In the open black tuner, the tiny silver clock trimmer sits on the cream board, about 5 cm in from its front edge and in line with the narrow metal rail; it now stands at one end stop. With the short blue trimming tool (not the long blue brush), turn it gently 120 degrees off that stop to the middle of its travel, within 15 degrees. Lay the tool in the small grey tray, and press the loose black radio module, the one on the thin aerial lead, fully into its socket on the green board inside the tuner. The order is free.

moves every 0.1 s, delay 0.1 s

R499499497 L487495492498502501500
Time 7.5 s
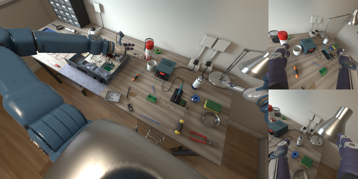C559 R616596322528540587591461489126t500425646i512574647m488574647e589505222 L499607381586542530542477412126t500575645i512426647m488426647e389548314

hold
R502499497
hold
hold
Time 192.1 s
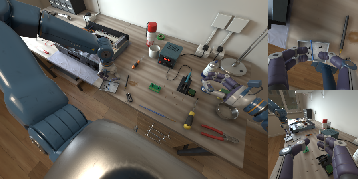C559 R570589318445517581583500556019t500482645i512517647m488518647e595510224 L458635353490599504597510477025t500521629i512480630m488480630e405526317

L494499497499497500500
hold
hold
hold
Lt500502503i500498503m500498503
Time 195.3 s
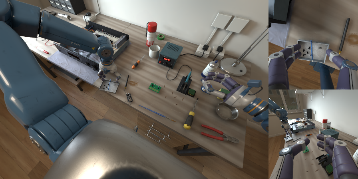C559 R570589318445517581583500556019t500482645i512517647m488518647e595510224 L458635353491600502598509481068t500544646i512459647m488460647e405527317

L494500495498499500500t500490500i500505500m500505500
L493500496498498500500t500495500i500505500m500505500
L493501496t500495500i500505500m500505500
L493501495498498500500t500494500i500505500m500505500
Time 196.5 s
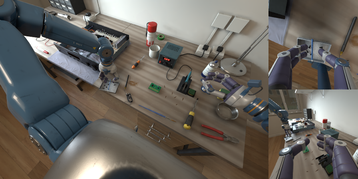C559 R570589318445517581583500556019t500482645i512517647m488518647e595510224 L457638352491599496599509486027t500522646i512479647m488476647e406527318

L493501495t500495500i500505500m500506500
L493501495498498500500t500497499i500502499m500502499
L493501495t500494498i500504499m500505499
L493501495t500499500i500502500m500502500
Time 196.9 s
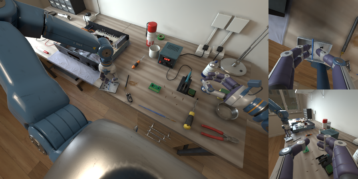C559 R570589318445517581583500556019t500482645i512517647m488518647e595510224 L456639352491599493599508489014t500515645i512485646m488484646e406529319

L493501494t500501500
L493501494
hold
L493500495
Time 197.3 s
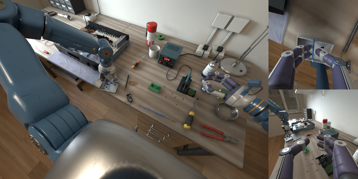C559 R570589318445517581583500556019t500482645i512517647m488518647e595510224 L456640351491599493599508489012t500515645i512486646m488485647e405530319

hold
hold
L494499495
hold
hold
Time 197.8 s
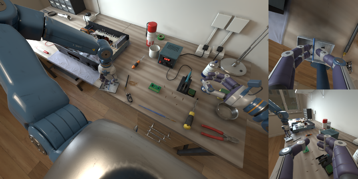C559 R570589318445517581583500556019t500482645i512517647m488518647e595510224 L455640351491599493599508489012t500515645i512486647m488485647e404530319

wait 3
L494501496
L494503496
L494504497
L494503497
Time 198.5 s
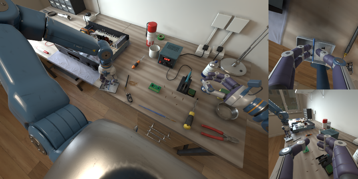C559 R570589318445517581583500556019t500482645i512517647m488518647e595510224 L455642351491599493599508489012t500515645i512486647m488485647e405531320

L494502496
L495502496
L495501496
L494500496
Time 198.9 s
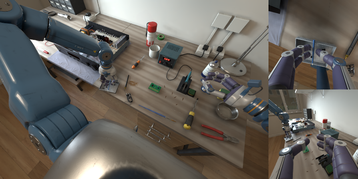C559 R570589318445517581583500556019t500482645i512517647m488518647e595510224 L455643351491599493599508489012t500515645i512486647m488485647e406531320

L494499496
hold
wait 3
Lt500496500i500505500m500505500
hold
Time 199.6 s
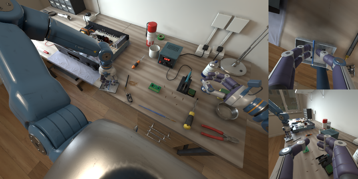C559 R570589318445517581583500556019t500482645i512517647m488518647e595510224 L455644351491599493599508489012t500515645i512486647m488485647e406531321

Lt500496500i500505500m500505500
Lt500496500i500505500m500505500
Lt500496500i500505500m500505500
Lt500499500i500501500m500501500
